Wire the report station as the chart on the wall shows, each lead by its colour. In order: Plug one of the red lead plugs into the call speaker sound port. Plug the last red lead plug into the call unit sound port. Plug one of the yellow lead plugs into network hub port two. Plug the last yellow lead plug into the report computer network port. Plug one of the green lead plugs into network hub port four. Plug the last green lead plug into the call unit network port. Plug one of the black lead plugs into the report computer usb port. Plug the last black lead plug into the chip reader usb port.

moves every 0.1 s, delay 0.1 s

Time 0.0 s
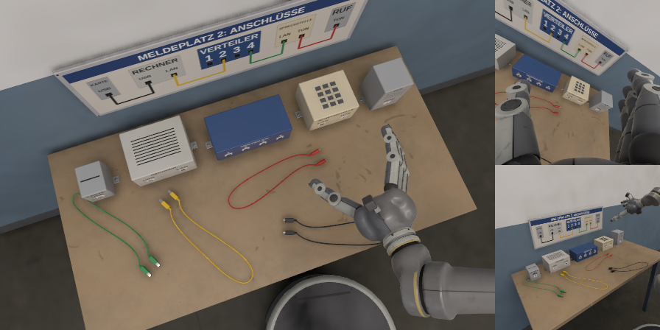C576 R559687298474543587579457545152t500408676i530590678m500590678r470590678e669692227

hold
Ri500503499r500503499
Ri500513494r500513494
Ri500520490r500520490
Ri500528483r500528483
Ri500522485r500522485
Ri500511491r500511491
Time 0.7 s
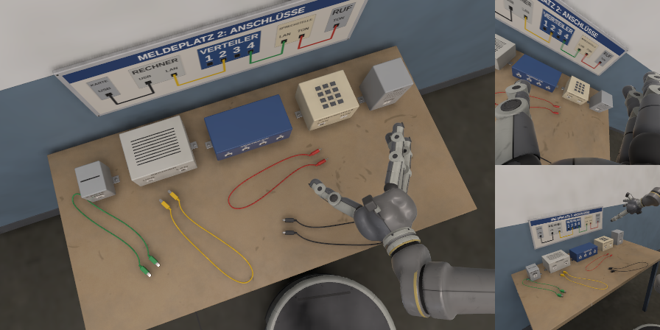C576 R559687298474543587579457545152t500407676i530615665m500590678r470615665e669692227

Ri500505495r500505495
Ri500504497r500504497
Rt500501500m500499500
Rt500509500m500491500
R500499500t500512500m500488500
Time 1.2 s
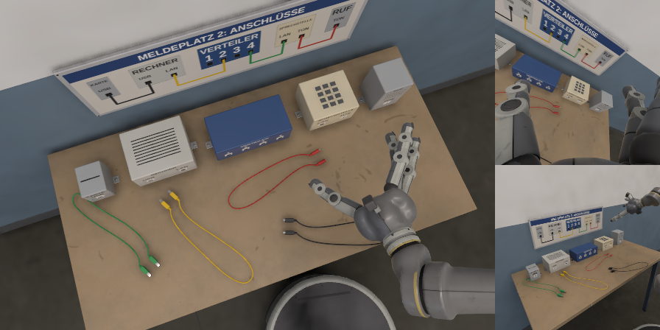C576 R559687298474543587579457545152t500408676i530624657m500589678r470624657e669692227

Rt500511499m500489499
Rt500509499m500490499
Rt500507500m500489500
Rt500507500m500488500
Rt500507500m500488500
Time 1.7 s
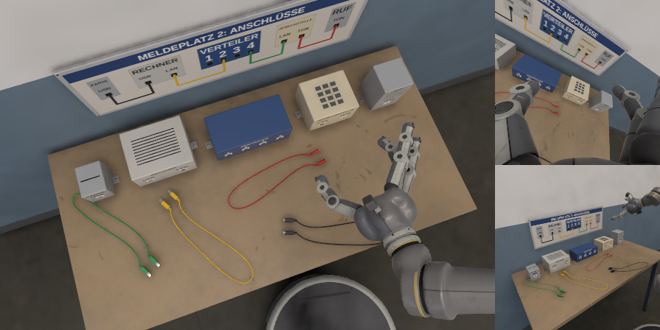C576 R559687298474543587579457545123t500424676i530625657m500570678r470625657e669692227

Rt500507500m500488500
Rt500508500m500488500
Rt500508499m500488500
Rt500509500m500488498
Rt500509500m500488492
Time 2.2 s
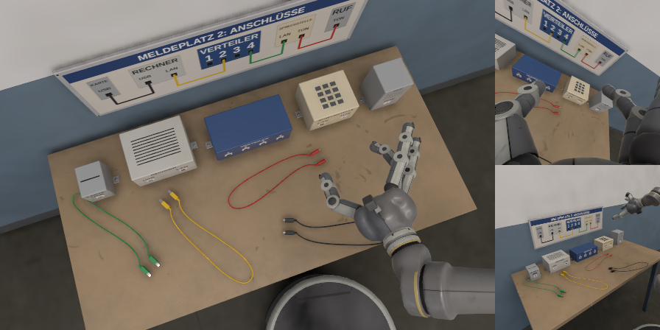C576 R559687298474543587579457545094t500434676i530625657m500551678r470625657e669692227

Rt500510500m500488487
Rt500510500m500488485
Rt500510500m500489490
Rt500509498m500490495
Rt500511490m500491498
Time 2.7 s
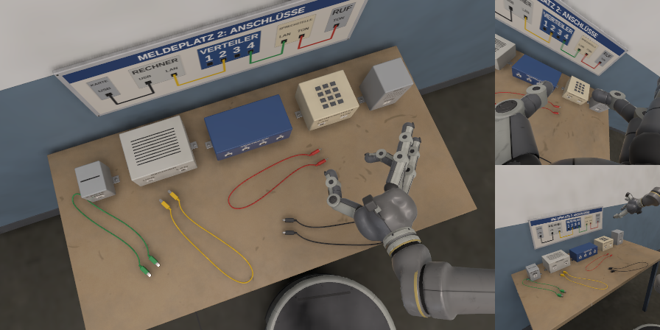C576 R559687298474543587579457545064t500446676i530625657m500533662r470625657e669692227

Rt500512486
Rt500512484m500495499
Rt500511489m500497500
Rt500508495
Rt500506499
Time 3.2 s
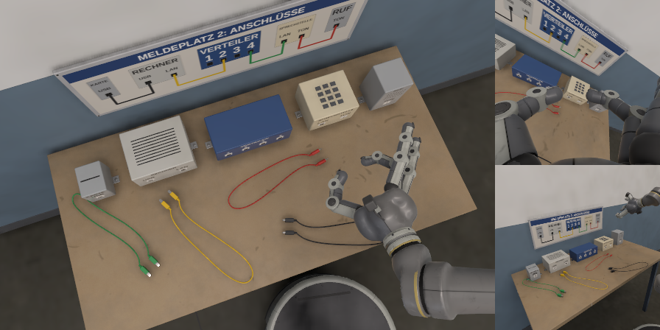C576 R559687298474543587579457545034t500466658i530625657m500523660r470625657e669692227

Rt500505501
Rt500506501
Rt500503500i500499501m500498499r500499501
Rt500504498i500495504m500494497r500495504
Rt500500499i500500501m500499500r500500501
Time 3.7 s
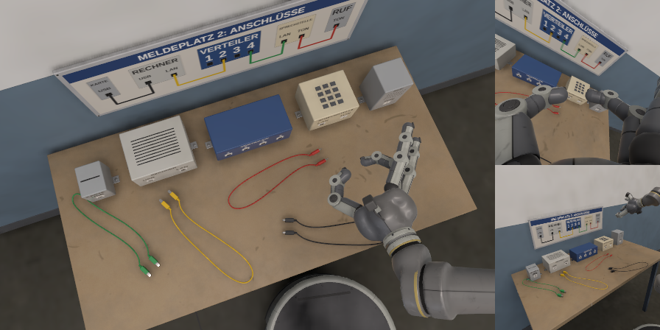C576 R559687298474543587579457545025t500473658i530624657m500522660r470624657e669692227

Rt500503499i500498502m500496499r500498502
Rt500501501i500503498m500503502r500503498
B502500505
B506500518
B512500535
R498501501m500501500 B518501550
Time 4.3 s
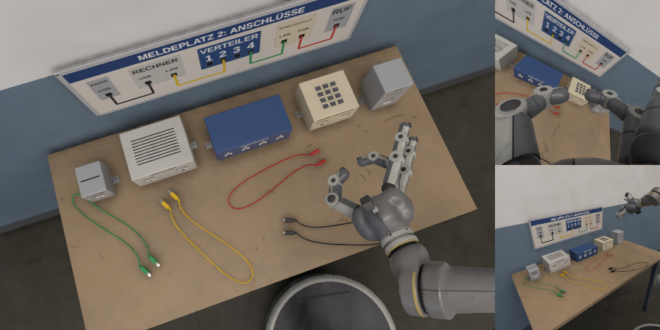C576 R556686298472543586578458546023t500475658i530625657m500522660r470625657e667692229

B522501560
R498500500 B523501564
B523501564
B521501559
B517501549
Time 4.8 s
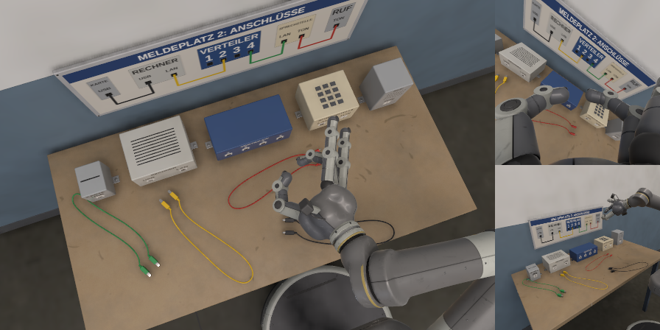C576 R523687296454543578566457562024t500475658i530625657m500522660r470625657e647692253

B512501535
B506500516
R502500500
hold
R501500500
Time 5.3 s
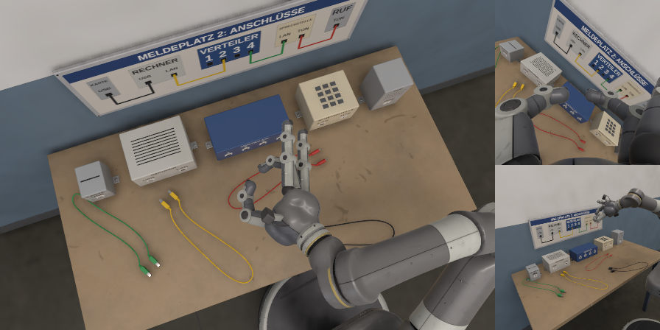C576 R507687293446543572559457569024t500475658i530625657m500522660r470625657e635692263

hold
hold
hold
R500503500
R500510500e500509500
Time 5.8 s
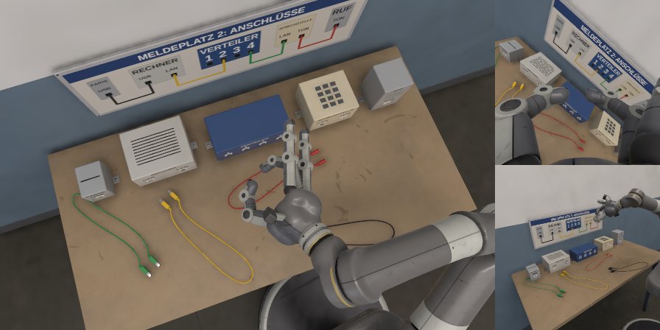C576 R508687293446543572559457569024t500475658i530625657m500522660r470625657e635692263

R500518500e500517500
R500523500e500522500
R500524500e501523500
R500522500e500522500
R500520500e500521500
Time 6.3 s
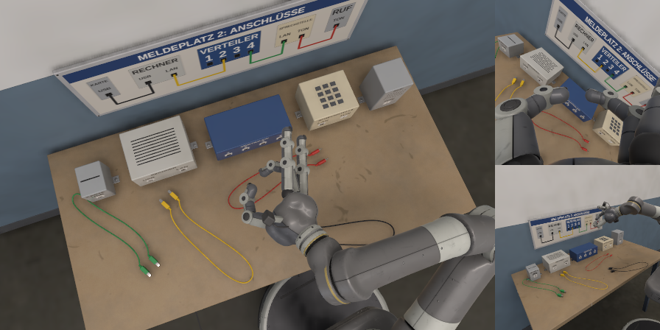C576 R508697293446543572559457569024t500475658i530625657m500522660r470625657e636701263

R500520500e500521500
R500519500e499520500
R500512500e499515500
Re499507500
hold
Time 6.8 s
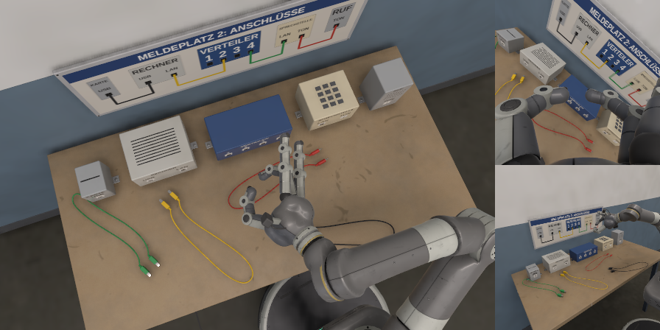C576 R508707293446543572559457569024t500475658i530625657m500522660r470625657e635712263

hold
hold
R500501500
R500496498
R501486495
R503473492
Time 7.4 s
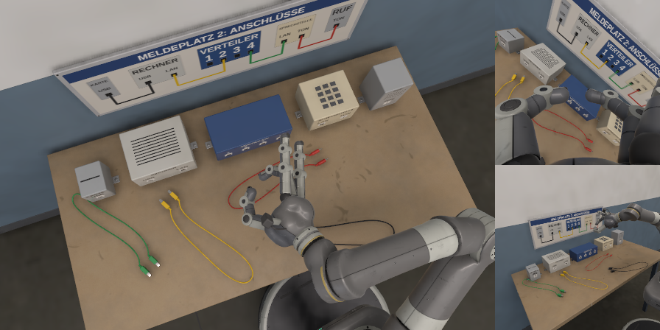C576 R508706293446543572559457569024t500475658i530625657m500522660r470625657e635712263

R504463490
R504456488
R504453487
R504452486e492475488
R505454487e491477488
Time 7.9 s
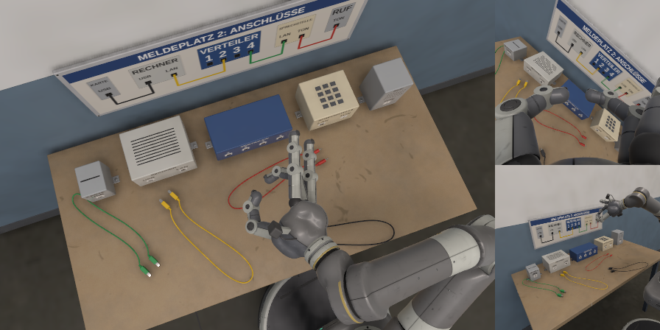C576 R510683286446543572559458569024t500475658i530625657m500522660r470625657e633700258

R504459488
R503468491e497480485
R502476494e510473468
R501486497e513476466
R501494497e507489483
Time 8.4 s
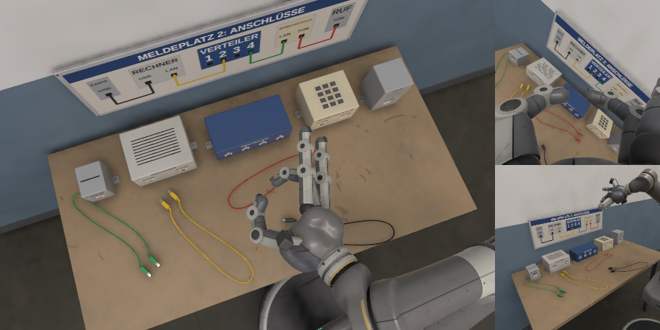C576 R512665281446543572559457569024t500475658i530625657m500522660r470625657e632687247

hold
hold
hold
R500501500
R499502502
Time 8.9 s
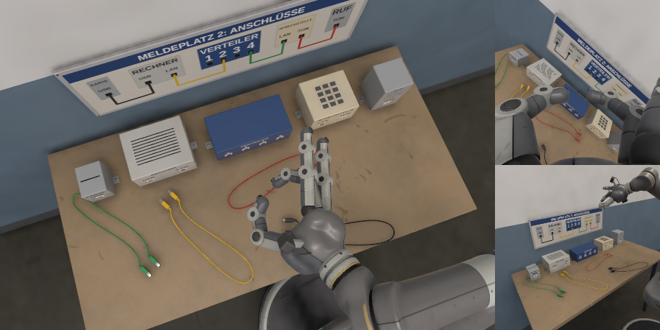C576 R512664281446543572559457569024t500475658i530625657m500522660r470625657e634684243

R498504502499500499500
R496507503498500498500
R494510504497501498500
R493513506496501498500
R492516507496501497500
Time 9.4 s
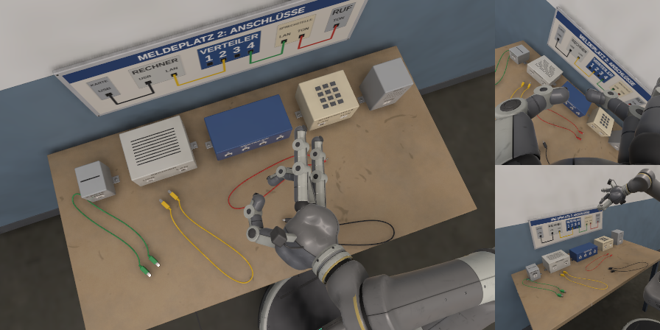C576 R510668282448547571558458570024t500475658i530625657m500522660r470625657e632683244

R491518508495501496500
R491520508495502496500
R490523509494502496500
R490525510494502495500
R490527511493502494500
